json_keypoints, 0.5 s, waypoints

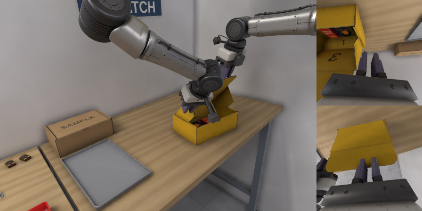R 55 -81 1117, 24 19 -95, 63 -78 0, 14. L -59 64 1026, 49 36 -79, -42 89 15, 14. Base. Camera -725 72 1321, 91 14 -39, 12 -99 -6
{"right": {"points": [25.6, -104.0, 1230.7, 44.2, -67.5, 1116.6, 65.6, -93.9, 1116.7]}, "left": {"points": [-118.0, 20.8, 1121.2, -66.3, 79.4, 1028.6, -52.0, 49.0, 1023.6]}, "base": [0.0, 0.0, 0.000]}

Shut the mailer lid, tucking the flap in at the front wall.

{"right": {"points": [21.0, -107.4, 1228.4, 39.9, -71.0, 1114.3, 61.0, -97.6, 1114.4]}, "left": {"points": [-61.7, 85.0, 1155.0, -27.1, 123.3, 1045.4, -28.0, 90.0, 1038.7]}, "base": [-0.2, 0.0, 0.000]}
